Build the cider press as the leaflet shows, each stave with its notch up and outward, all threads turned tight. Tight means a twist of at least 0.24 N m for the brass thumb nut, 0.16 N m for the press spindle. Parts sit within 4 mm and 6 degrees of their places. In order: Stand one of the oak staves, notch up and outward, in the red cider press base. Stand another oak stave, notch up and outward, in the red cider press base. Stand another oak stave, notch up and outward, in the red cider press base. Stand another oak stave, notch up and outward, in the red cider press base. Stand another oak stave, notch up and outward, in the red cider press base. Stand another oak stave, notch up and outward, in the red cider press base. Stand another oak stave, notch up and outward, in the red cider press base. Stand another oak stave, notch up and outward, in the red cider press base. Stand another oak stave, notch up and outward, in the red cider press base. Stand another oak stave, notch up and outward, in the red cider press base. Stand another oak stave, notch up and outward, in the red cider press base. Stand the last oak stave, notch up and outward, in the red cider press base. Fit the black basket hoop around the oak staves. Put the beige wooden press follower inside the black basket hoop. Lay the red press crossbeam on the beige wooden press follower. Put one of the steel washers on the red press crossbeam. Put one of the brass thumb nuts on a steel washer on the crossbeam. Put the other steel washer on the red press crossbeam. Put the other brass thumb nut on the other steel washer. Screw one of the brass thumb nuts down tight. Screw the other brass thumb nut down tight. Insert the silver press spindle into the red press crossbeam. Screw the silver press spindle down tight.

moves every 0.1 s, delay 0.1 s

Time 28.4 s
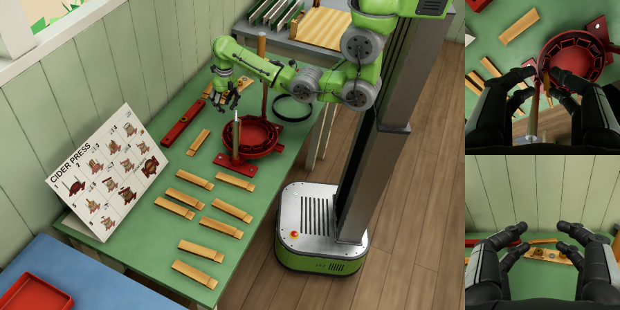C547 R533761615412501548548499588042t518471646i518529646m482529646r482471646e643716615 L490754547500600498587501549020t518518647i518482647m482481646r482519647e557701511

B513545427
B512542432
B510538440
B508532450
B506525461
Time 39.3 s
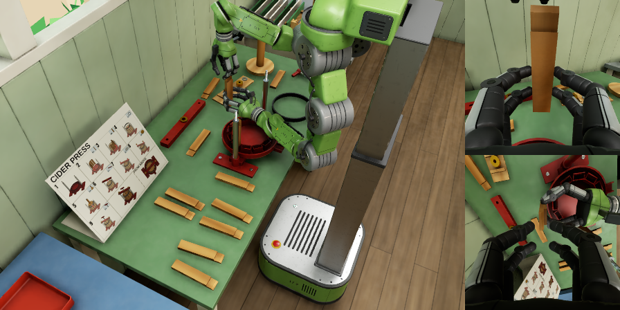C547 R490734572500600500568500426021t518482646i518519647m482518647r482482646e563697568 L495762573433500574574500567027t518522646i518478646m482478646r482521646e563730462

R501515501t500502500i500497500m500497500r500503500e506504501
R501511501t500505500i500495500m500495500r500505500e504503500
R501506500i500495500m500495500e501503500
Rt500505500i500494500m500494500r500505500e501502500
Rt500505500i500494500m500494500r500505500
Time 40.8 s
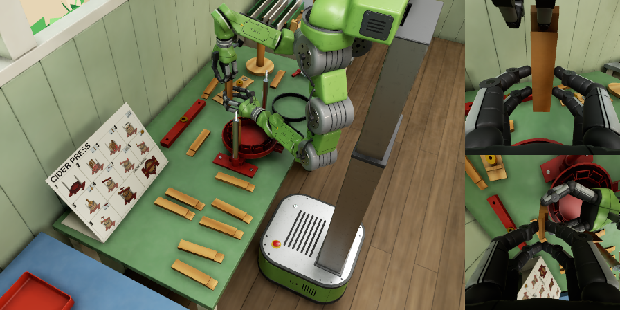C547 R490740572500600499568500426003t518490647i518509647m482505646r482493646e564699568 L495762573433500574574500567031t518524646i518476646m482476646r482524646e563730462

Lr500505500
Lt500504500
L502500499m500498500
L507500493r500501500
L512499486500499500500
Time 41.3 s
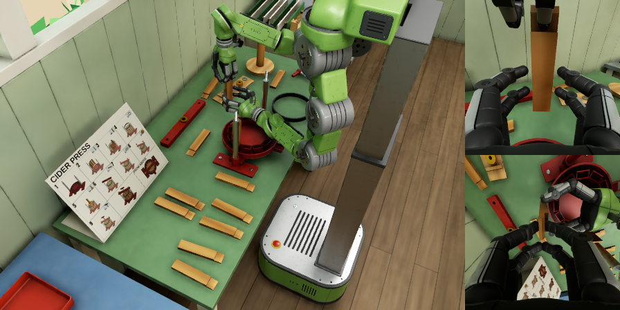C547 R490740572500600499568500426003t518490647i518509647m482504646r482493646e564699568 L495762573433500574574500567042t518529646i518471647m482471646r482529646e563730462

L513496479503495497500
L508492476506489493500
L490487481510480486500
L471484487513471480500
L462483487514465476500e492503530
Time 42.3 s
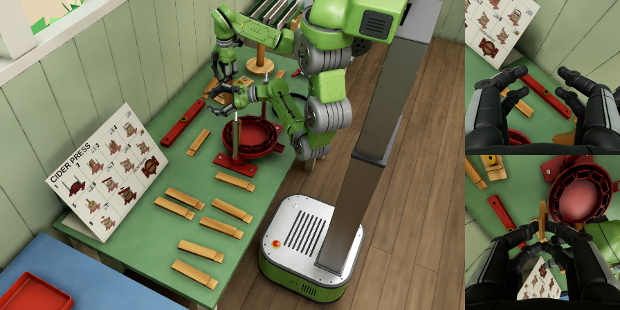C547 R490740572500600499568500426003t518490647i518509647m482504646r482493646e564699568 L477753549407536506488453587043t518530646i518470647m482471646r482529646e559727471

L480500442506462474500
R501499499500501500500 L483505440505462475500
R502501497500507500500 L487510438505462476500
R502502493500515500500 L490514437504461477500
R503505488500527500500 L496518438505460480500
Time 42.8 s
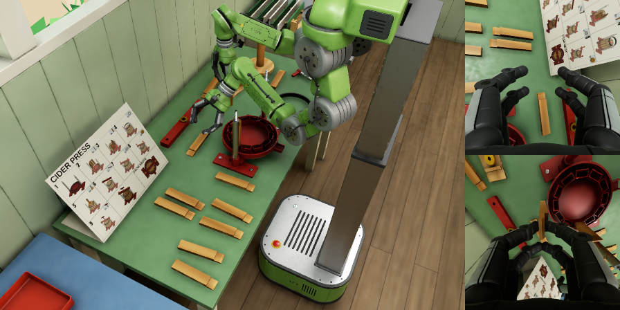C547 R490740572499600499564500424003t518490647i518509647m482504646r482493646e565699568 L468756517447575460418467548043t518530646i518470647m482471646r482529646e551723485

R504506483500538500500 L501521439506460484500
R506508480500545500500e503510493 L507524439507460488500
R506508479500548500500e505506493 L513525440508460493500
R506509479500549500500 L518527441510462498500
R506508479499549500500e502510493 L521529442511463502500e504507490
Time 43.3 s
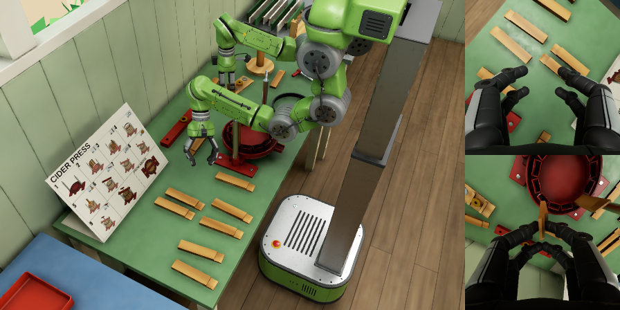C547 R492744563499600500500500400003t518490647i518509647m482504646r482493646e567704565 L471769485503589455403492477043t518530646i518470647m482471646r482529646e541720485

R505508479499549501500 L521532443513464506500
R505508480499548500500 L521536445514465510500
R505508482499544500500e502507494 L519538450514467513500e515512494
R504507485500538500500 L515537456514471515500
R504505489500530500500 L511529467511478514500
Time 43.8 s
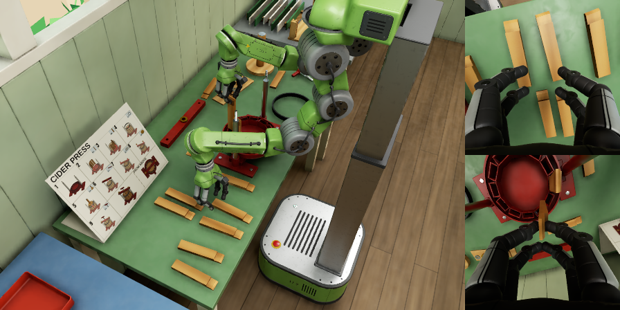C547 R494749552499600500423499436003t518490647i518509647m482504646r482493646e568710561 L482788456513598487439498421043t518530646i518470647m482471646r482529646e550727477

R503503492499521501500 L507518479506485510500
R502502496499513501500 L503508491502493505500
R502501498500508500500 L501502498
R502500499500504500500
hold
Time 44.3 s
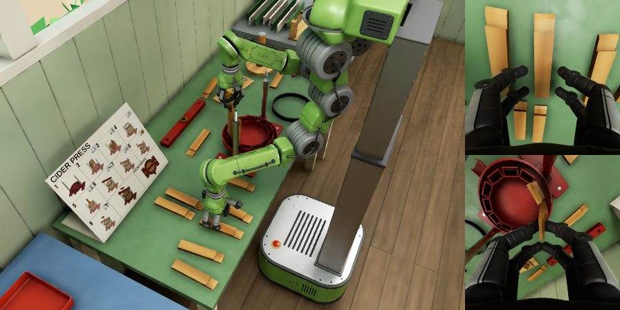C547 R495751548499600501405499468003t518490647i518509647m482504646r482493646e568713560 L484797447500600500460501408043t518530646i518470647m482471646r482529646e555729477

hold
hold
hold
hold
R501499502
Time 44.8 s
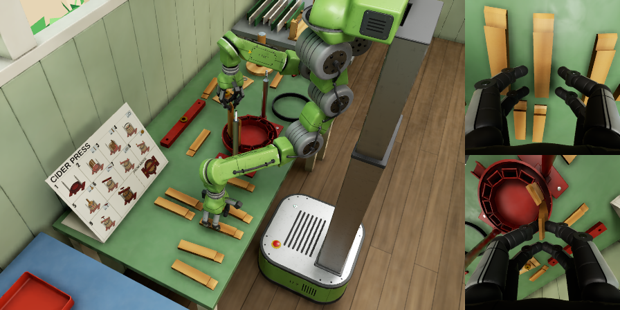C547 R495751548499600500405499469003t518490647i518509647m482504646r482493646e568713560 L484797446500600500460500408043t518530646i518470647m482471646r482529646e555729477

hold
hold
hold
R502500500 L501504500
R502501500 L502510500
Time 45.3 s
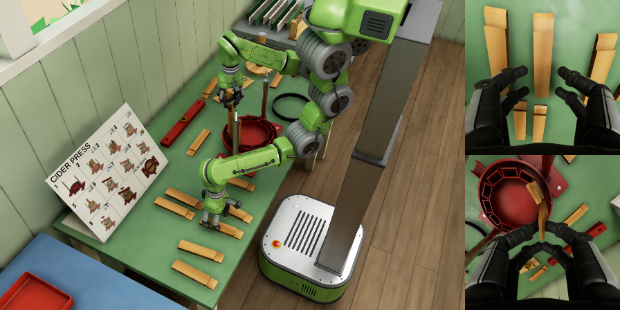C547 R495751548499600500405499469003t518490647i518509647m482504646r482493646e568713560 L484797447500600500460500408043t518530646i518470647m482471646r482529646e555729477

R502503500 L502516500
R502505500500501500500 L501519500500500501500t500498500i500503500m500502500r500498500
R502508500e500501500 L501516501t500495500i500505500m500504500r500495500e500508500
R501509500e501505500 L501511501e501506500
R502508501 L501505500t500496500i500505500m500504500r500495500
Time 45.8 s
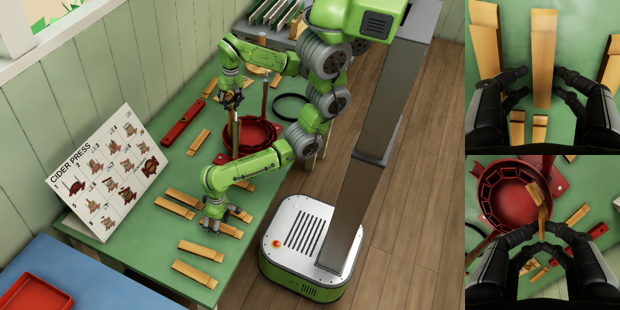C547 R495754548499600500405499470003t518490647i518509647m482504646r482493646e569714560 L484805447500600500460500408039t518528646i518473647m482472646r482528646e554731477

R502504501 L502502500t500496500i500505500m500504500r500495500
R502503500 L501500500t500496500m500504500
Lt500499500i500501500m500501500r500499500
Lt500497499i500506498m500504499r500495498
Lt500494498i500511497m500509497r500490497
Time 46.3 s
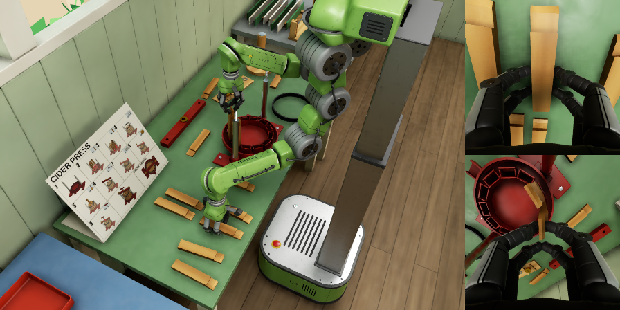C547 R496757548499600500405499470003t518490647i518509647m482504646r482493646e569716560 L484807447500600500460500408030t518523647i518477647m482476646r482523647e554731477

R501499501 Lt500491497i500514496m500513496r500487496
Li500513496
Lm500511497
hold
L501497500
R501502500 L500490500500501500500
R501505500 L496481501500503499500
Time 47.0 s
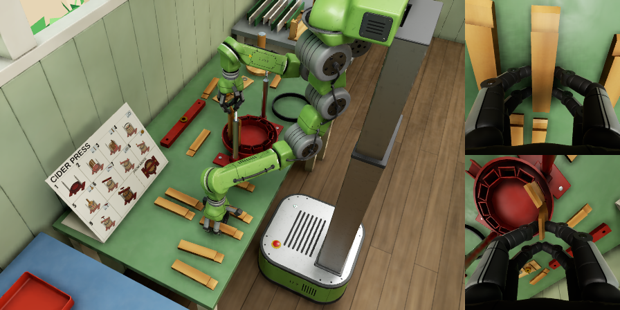C547 R495757548499600500405499469003t518490647i518509647m482504646r482493646e569716560 L484807446500600500460500408027t518522646i518479646m482478646r482521646e554731477

R502509500 L485470502498510496500
R501510500t500508497i500488495m500491496r500509496 L471461500495519494500
R501508501t500503499i500496499m500497499r500503499 L459459497489528492500
R501504501t500499500i500501500m500501500r500499500 L453463494482533490500
Rt500499500i500501500m500501500r500499500 L459468488474531490500
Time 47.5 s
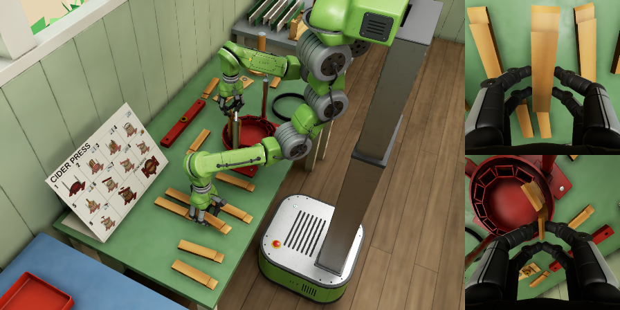C547 R495761548499600501405499469004t518490647i518509647m482505646r482493646e570718560 L473791446507599490437497423027t518522646i518479646m482478646r482521646e543728474

R501497500t500498500i500502500m500502500r500498500 L471474482466526493500
R502489500t500498500i500502500m500502500r500498500 L487482479461520494500
R501481498t500495500i500506500m500507500r500494500 L501488479457515495500
R496471490500498500500t500494499i500507499m500511500r500492500 L515494481455512494500
R489462480500497500500r500492500 L526500485454512491500
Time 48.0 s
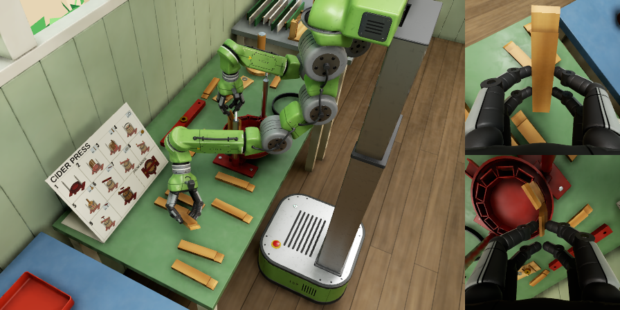C547 R495757547499600500405499470011t518486647i518513648m482508646r482490646e569716560 L460778435506572431409476467027t518522646i518479646m482478646r482521646e533725478

R482458468500496500500 L537502491455513487500
R478460459500496500500 L547501497458516483500
R478464450500495500500 L555496506465520479500
R480468444500494500500m500501500 L560491516472524477500
R485471444499494500500 L556484525482528477500
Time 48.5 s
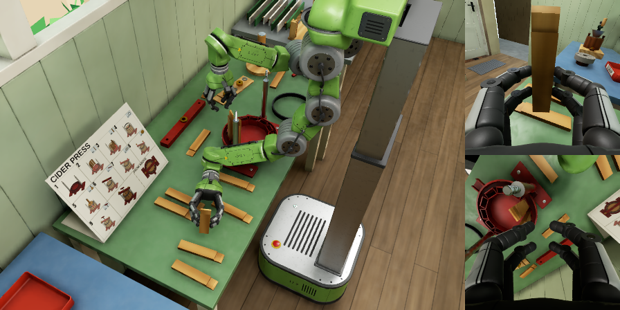C547 R485738529499600501407500463021t518482646i518519647m482518646r482482646e555701550 L478775431488505401401493511027t518522646i518479646m482478646r482521646e550731479

R489474445499494500500 L549477532491530478500
R493476443499494500500e485459470 L534471540499532483500e554473432
R496478441499494501500 L515468546505532489500e521473427
R499485439499494501500 L496471551509528497500
R503494442499495500500 L482477552510521504500
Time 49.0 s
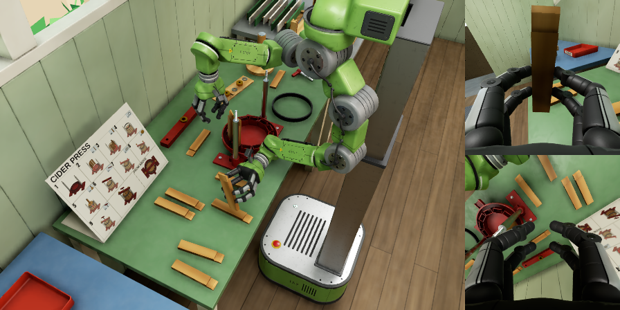C547 R479723498500600501412501452021t518482646i518519647m482518646r482482646e544682533 L497762452437505423426526562027t518522646i518479646m482478646r482521646e582721451

R505499455498496500500 L473481553510516510500
R506502472498497501500 L470484552509512513500
R505502487 L476487542507508512500
L484492528505505509500
L493496514
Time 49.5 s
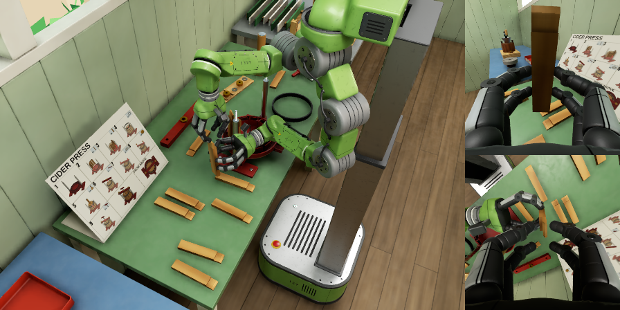C547 R481723476500600500415500447021t518482646i518519647m482518646r482482646e542676521 L483753478417503444444505583027t518522646i518479646m482478646r482521646e573724452

L498499504501501502500
L501500499
R501500500
hold
hold
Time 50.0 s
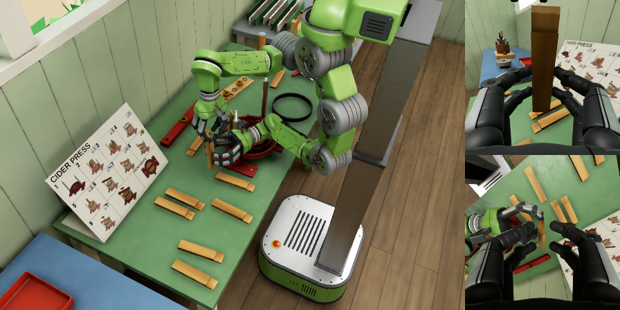C547 R481723476500600500415500447021t518482646i518519647m482518646r482482646e542677521 L481752482416501446446500584027t518522646i518479646m482478646r482521646e572725455

R502499502
R502499502 L502499502
hold
hold
hold
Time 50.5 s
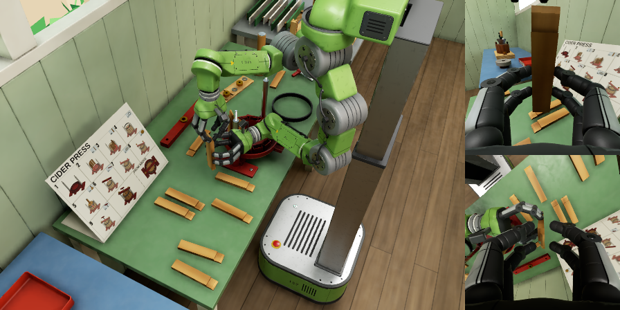C547 R481723477500600500415500447021t518482646i518519647m482518646r482482646e542677521 L481752482416501446446500584027t518522646i518479646m482478646r482521646e571725455

L502499500
R502501501
R501505502
R501509502500499499500
R501513502499499499500
R501514502t500504500i500495500m500496500r500503500
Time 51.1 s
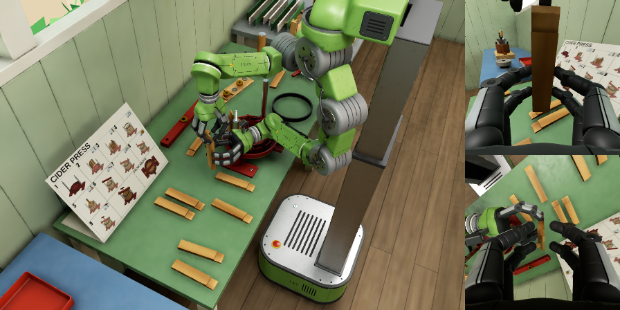C547 R481726477501600500416501446021t518482646i518519647m482519646r482482646e542678522 L481752482416501446446500584027t518522646i518479646m482478646r482521646e571725454

R501511502r500504500
R501505501t500504500i500495500m500496500
R502502500t500504500i500495500m500495500r500504500
Rt500504500i500495500r500504500
Rt500504500i500495500m500495500r500504500
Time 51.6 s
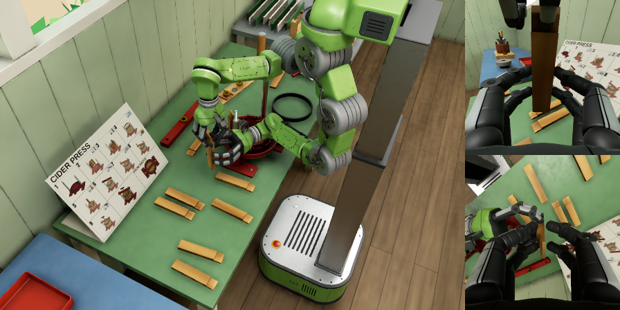C547 R480730477501600499416500446009t518487646i518513647m482513646r482486646e542681522 L481752482416501446446500584027t518522646i518479646m482478646r482521646e571725454

Rt500504500i500495500m500495500r500504500
Rt500504500i500495500m500495500r500504500
Rt500504500i500495500m500500499r500499500
Rt500504501m500501500r500499500
Rt500502499i500496498m500494498r500505498 Lt500495499i500507498m500507498r500493498
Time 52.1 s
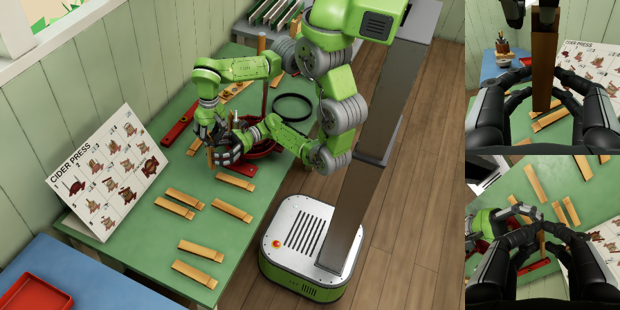C547 R480730477501600499416500446000t518493647i518507647m482510647r482488647e542681522 L481752482416501446446500584027t518522646i518479646m482478646r482521646e571725454

R502499501t500503498i500494497m500492498r500508498 Lt500499500i500501500m500501500r500499500
Rt500502498i500495497r500507498 L501498500t500501500i500499500m500499500r500501500
Rr500506498 Lt500501500i500499500m500498500r500501500
Lt500502500i500498500m500498500r500502500
L502499501t500503500i500498500m500498500r500503500
Lt500505500i500494500m500495500r500505500
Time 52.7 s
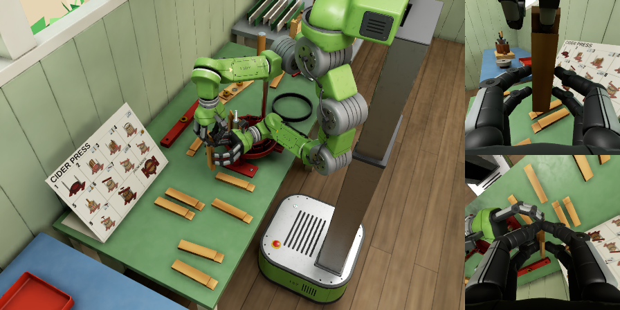C547 R481730477501600499416500446000t518493646i518506646m482509647r482489647e542681522 L481752482416501446446500584031t518524646i518476646m482476646r482523646e571725454

Lm500496500r500505500
Lt500503500
hold
R502498500 Lr500501500
R502498499
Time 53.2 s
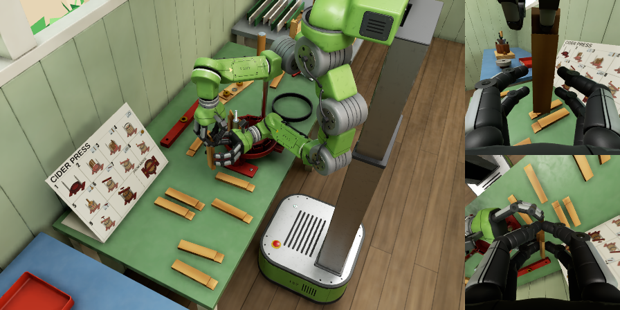C547 R481730477501600499416500446000t518493646i518506646m482509647r482489647e542681522 L481752482416501446446500584042t518529647i518471647m482471646r482529646e571725454

hold
Lm500499500
hold
hold
Rt500501499 L509499505
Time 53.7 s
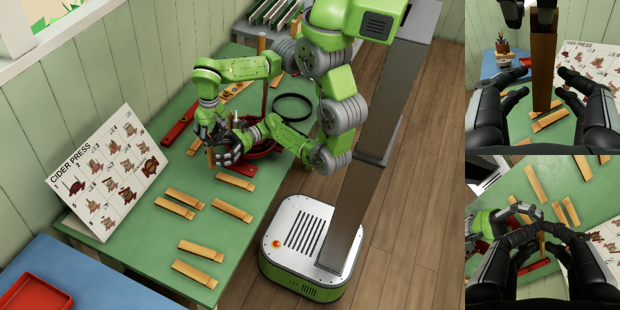C547 R481730477501600499416500446000t518493646i518506646m482509647r482489647e542681522 L481752482416501446446500584042t518529647i518471647m482471646r482529646e571725454

L518500510501499500500
L527502512505496498500
R500499502t500502499 L533505511510491494500
R496499510500496500500 L533510501519485490500
R491500520500491500500t500503499 L529514491528479488500
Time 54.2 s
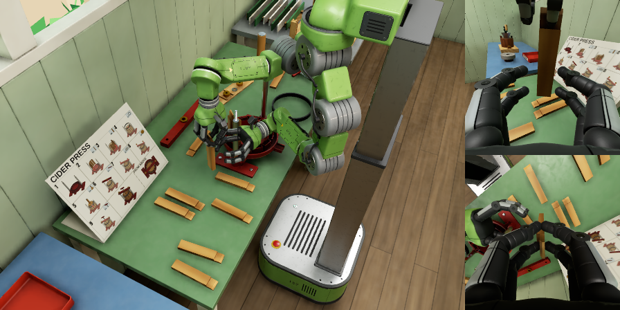C547 R480730477501600499416500446000t518492646i518505646m482509647r482489647e542681522 L491753486419508442441496581043t518529647i518471647m482470646r482529646e565724454

R484503536500483500500 L527512486533475489500
R478505550500476501500 L526509486536473491500
R477507559499471501500 L520508490537472495500
R480509563500468501500e494502532 L511510494536472498500e513501502
R486513565501464501500t500502499 L496518498535472498500
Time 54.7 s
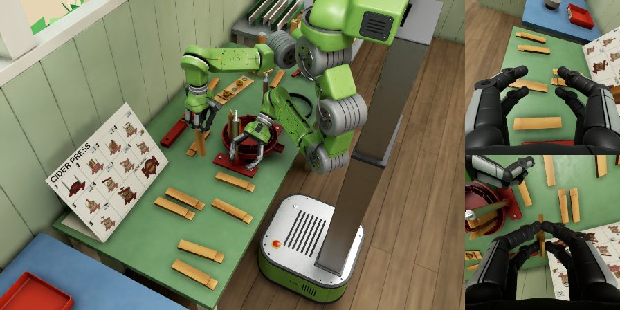C547 R471732498501600498440499420000t518492646i518505646m482509647r482489647e538683533 L505761480453559435412471538043t518529647i518471647m482470646r482529646e570722453

R494515565501461501500 L484528499534472497500
R503518564501457501500 L476539495531470495500
R510520561501454501500 L475546487528470491500
R519521556501452501500t500502499 L483548477526468490500
R528520549501451500500 L493544469523466492500
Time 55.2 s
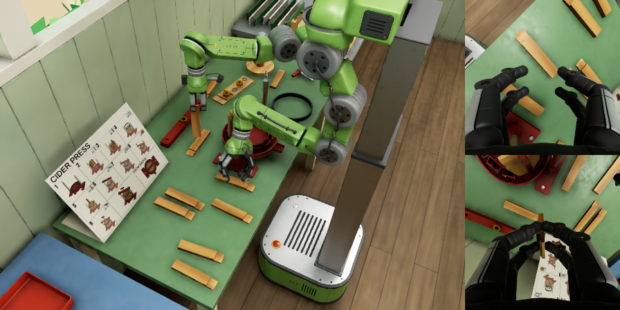C547 R468741532500600499510499401000t518492646i518505646m482509647r482489647e543689551 L498779477489593465408478468043t518529647i518471647m482470646r482529646e576729470

R537518541502451500500 L502535467519465497500
R542514533502451500500 L508525470516466503500
R543509525502455500500e540504512 L509514480510473506500e504501509
R540505520501461499500 L507506490505482506500e508500508
R531502513501470499500 L503502496502492504500
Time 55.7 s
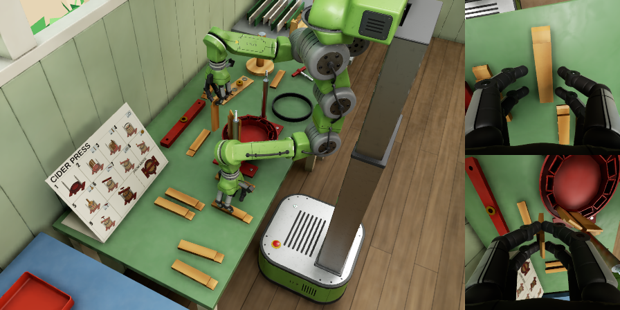C547 R486750553499600500583501445000t518492646i518505646m482509647r482489647e563696561 L498796463503600498443501418043t518529647i518471647m482470646r482529646e571732481

R522501508501479499500
R513500504501487499500e512504501
R508500502500492499500e506506501 Le500502500
R505500500
R503500500500499500500
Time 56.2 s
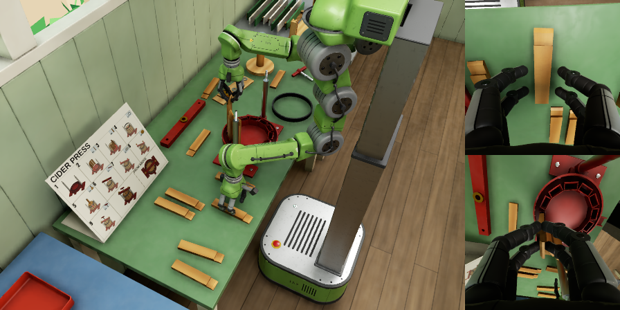C547 R497751558500600501598501478000t518492646i518505646m482509647r482489647e573698563 L498797463500600500449500414043t518529647i518471647m482470646r482529646e573732482

hold
R502499500
hold
hold
hold
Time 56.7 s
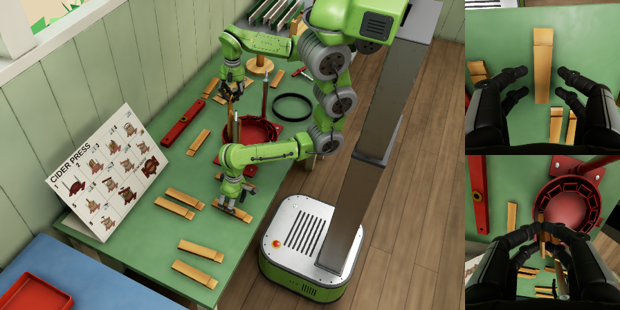C547 R497751558500600501598501479000t518492646i518505646m482509647r482489647e574698563 L498797463500600500449500414043t518529647i518471647m482470646r482529646e573732482

R501500500
L501499499
hold
R501499500
hold
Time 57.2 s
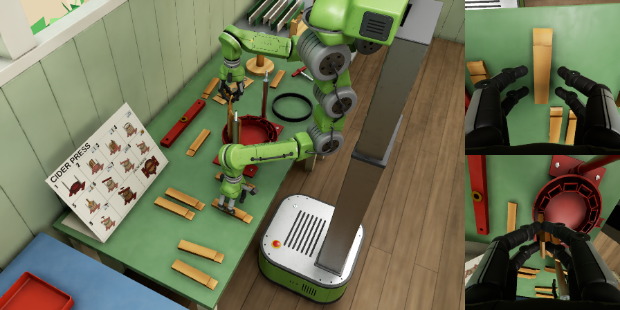C547 R497751558500600501598500479000t518492646i518505646m482509647r482489647e574698563 L498797462500600500449500414043t518529647i518471647m482470646r482529646e573732482

hold
hold
hold
hold
hold
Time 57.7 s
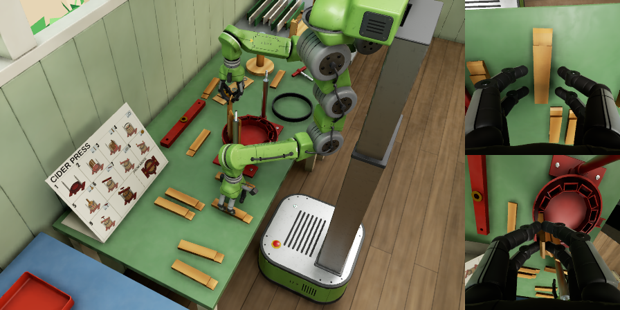C547 R497751558500600501598500479000t518492646i518505646m482509647r482489647e574698563 L498797462500600500449500414043t518529647i518471647m482470646r482529646e573732482

hold
hold
hold
hold
R502500500 L501505501
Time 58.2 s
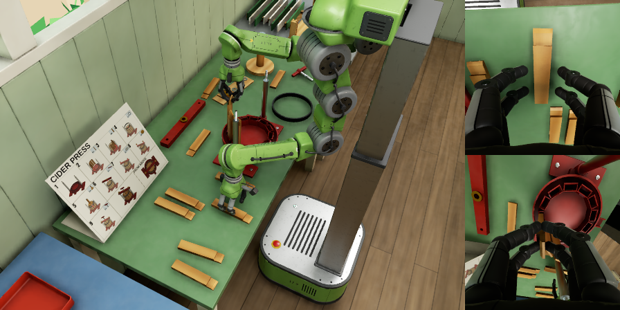C547 R497751558500600501598500479000t518492646i518505646m482509647r482489647e574698563 L498797462500600500449500414043t518529647i518471647m482470646r482529646e573732482

R502502500 L501511501
R502504500 L500516500
R502505500 L500519501500499500500t500497500i500503500m500502500r500497500
R502507500 L501516501t500495500i500505500m500504500r500495500
R502509500 L501510500
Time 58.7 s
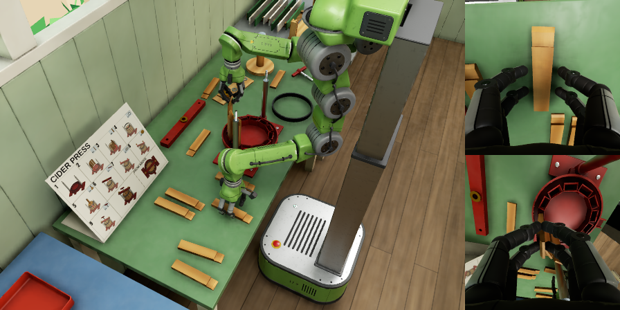C547 R497753558500600501598500479000t518492646i518505646m482509647r482489647e574699563 L498804463500600500450500414042t518529647i518471647m482471646r482529646e572733482

R502507500 L502505500t500495500i500505500m500504500r500495500
R501505500 L502503500t500495500i500505500m500504500r500495500
Lm500504500
Lt500501500i500500501m500504500
Lt500497499i500505499r500496499
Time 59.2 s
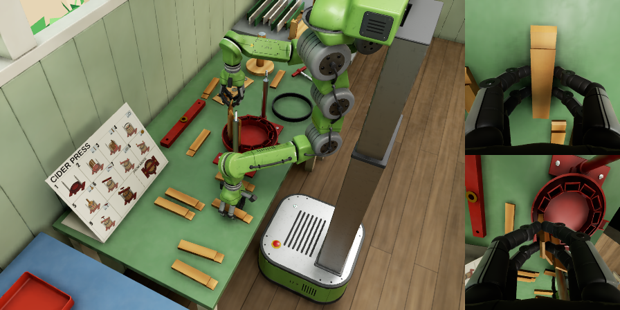C547 R498757558500600501598500479000t518492646i518505646m482509647r482489647e574701563 L498807463500600500450500413029t518522647i518477647m482476646r482522647e572733482

Lt500493498i500510497m500507498r500491497
Lt500489496i500514495m500512496r500486495
Lt500490497
Lt500491497r500488496
hold
L500498500
L499491500499501500500
L495483499499503500500
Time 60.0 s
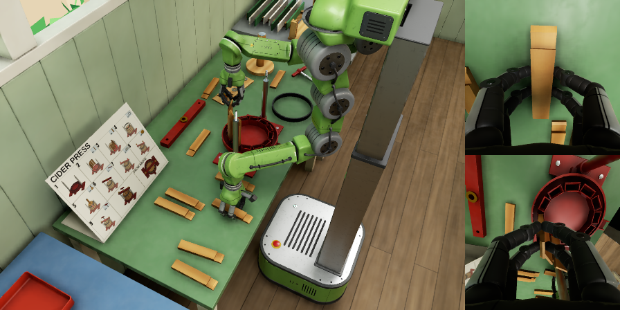C547 R498756558500600501598500479000t518492646i518505646m482509647r482489647e574701563 L498807463500600500450500413027t518521646i518478646m482477646r482521646e572733482

L483478495500508500500
L468477490500515500500
L452480487498523500500
L442484486496528500500
L439481489493529499500
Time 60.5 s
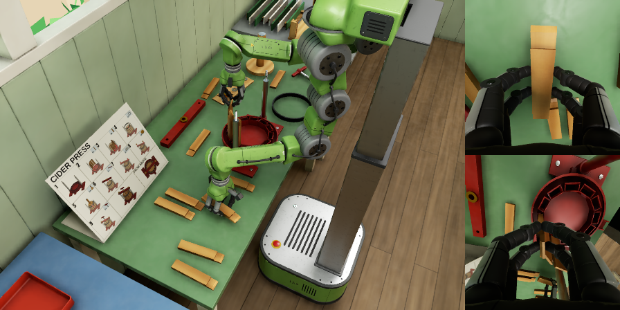C547 R498756558500600501598501479000t518492646i518505646m482509647r482489647e574701563 L485797459500600498432499427027t518521646i518478646m482477646r482521646e559734478

L441474494489530498500
R502502501 L447465500484531496500
R503505501 L454459504480532493500
R503509501 L467455503475532489500
R502511501m500494497 L482454499472531486500
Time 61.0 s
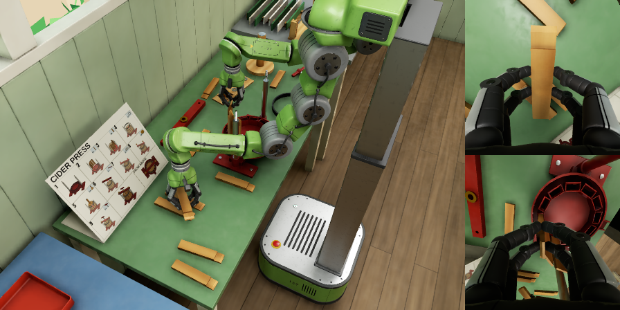C547 R498758558500600501598500479000t518492646i518505646m482509647r482489647e575701563 L454782455501597475403495476027t518521646i518478646m482477646r482521646e530728476

R501508500t500499500i500500499m500498498r500502499 L501456491472530483500
R501503500t500494500i500508500m500504499r500497499 L517458483475529483500
R502499500t500490501i500512501m500508500r500493500 L530458482482526488500
R503496500i500512501m500509500r500493500 L535454489489522494500
R502488499500499500500m500506500 L531451506495518503500
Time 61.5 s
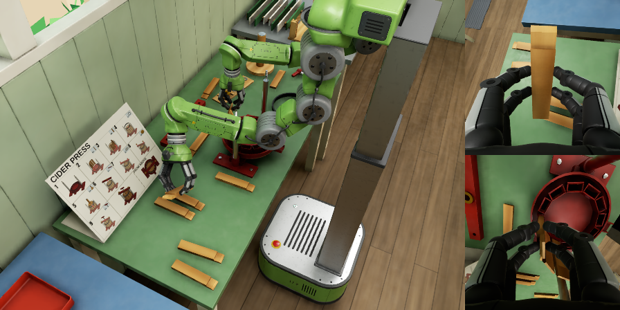C547 R497761558500600501598500479008t518487646i518511646m482513646r482487646e575703563 L455758450498576435406522528027t518521646i518478646m482477646r482521646e532725481

R498480497500498500500t500498500m500503500 L524451524499516511500
R491469488500495500500 L519458539498516519500
R483462478500492500500 L517469548494517525500
R476461465500488500500 L521488548487518528500
R473463455500485500500 L526507544481520530500
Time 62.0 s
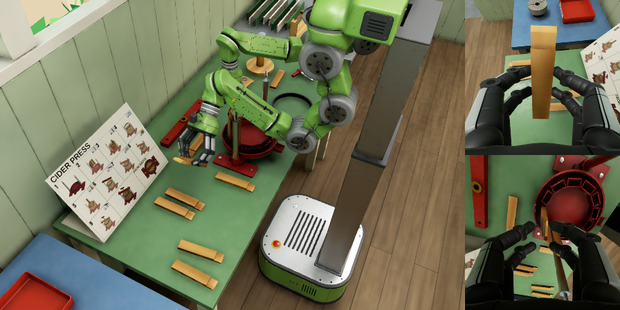C547 R494749553500600501599500486021t518482647i518518647m482518646r482482647e570697561 L466735464459564435417504556027t518521646i518478646m482477646r482521646e557727478

R473468447500483500500 L530524534476521530500
R474473443500482500500 L531534523475520527500
R477475440499482500500 L525532514480516520500
R481475439499482501500 L517524508487510513500
R487475439499482501500 L510513504493505507500
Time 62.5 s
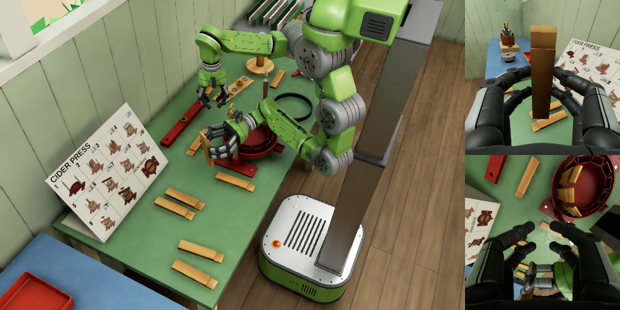C547 R479732525501600502599499517021t518482647i518519647m482518646r482481647e551682548 L479744481419508442442497581027t518521646i518478646m482477646r482521646e573728455

R493477439499483501500
R498484439499483501500e485487466 Le501499499
R502491443499484501500e488493467 Le501498500
R504497456499488500500
R504500471498492500500
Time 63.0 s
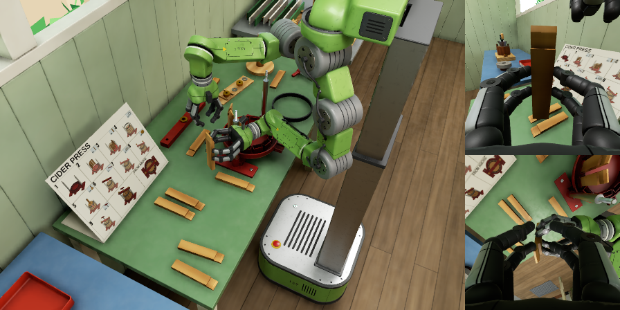C547 R475723492500600502588499547021t518482647i518519647m482518646r482481647e541671529 L481747482416500446446499584027t518521646i518478646m482477646r482521646e572727453

R503503487
R502501498499499501500
hold
hold
hold
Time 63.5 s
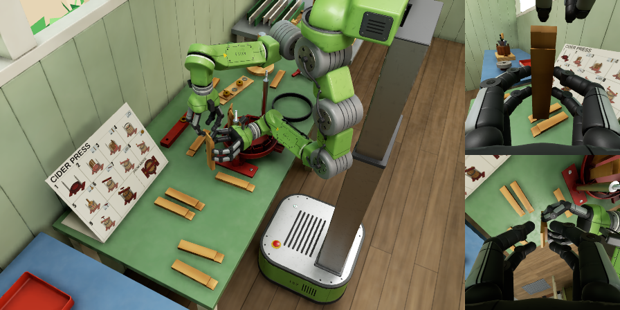C547 R476723484500600501584500554021t518482647i518519647m482518646r482481647e541670525 L481747482416500446446499584027t518521646i518478646m482477646r482521646e572727453

hold
hold
L502499500
L502499500
hold
hold
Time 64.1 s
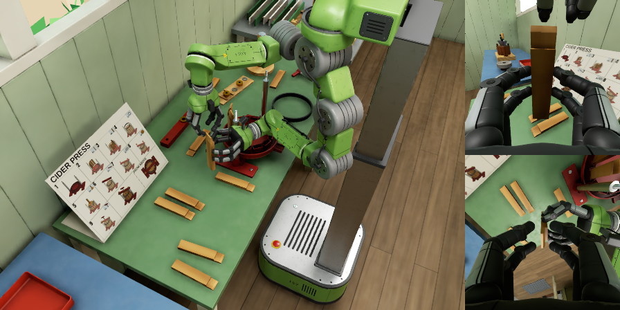C547 R476723484500600500584500554021t518482647i518519647m482518646r482481647e541670525 L481747482416500446446499584027t518521646i518478646m482477646r482521646e572727453

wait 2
R502504500
R502509500
R502514501
R502515501499500501500t500503500i500497500m500498500r500503500
R502512501t500506500i500495500m500495500r500505500
